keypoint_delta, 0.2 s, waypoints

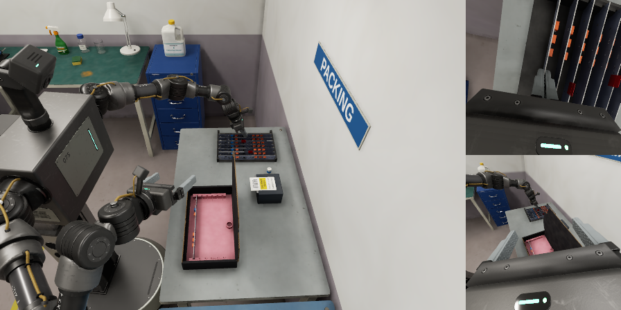R -152 606 500, 38 34 86, 92 -27 -29, 110. L 90 1056 1199, 42 91 1, 2 0 -100, 0. Base. Camera 1086, 1 71 70, 100 -2 0

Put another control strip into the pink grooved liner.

R500500500 L499484500 B500500500
